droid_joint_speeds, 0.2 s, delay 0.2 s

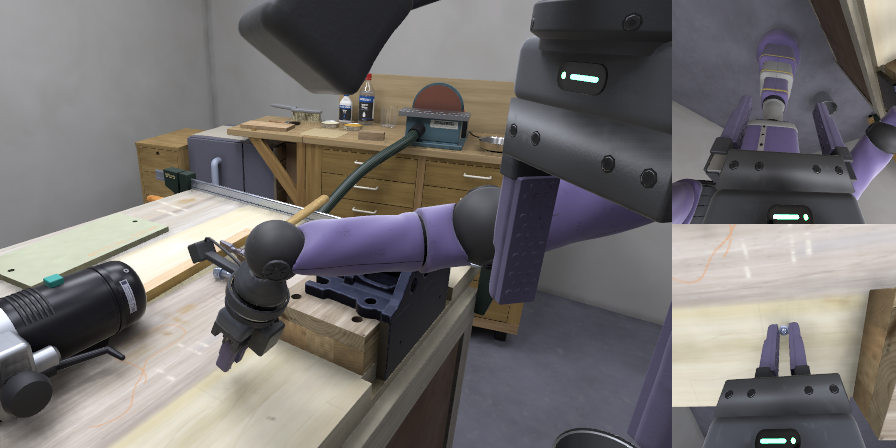R joints 45 38 -27 52 30 -69 41, 456 -387 939, 30 -28 -91, -68 -73 0, 10. L joints 103 11 -71 88 -79 112 -99, 328 -14 1221, 0 0 -100, 0 -100 0, 68. Torso joints 479. Camera 442 103 1313, -21 -90 -38, -98 21 3

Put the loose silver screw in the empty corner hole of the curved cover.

[0.05, 0.11, 0.13, 0.39, -0.14, -0.64, 0.65, 0.89, 0.00, 0.00, 0.00, 0.00, 0.00, 0.00, 0.00, 0.00, 0.000]
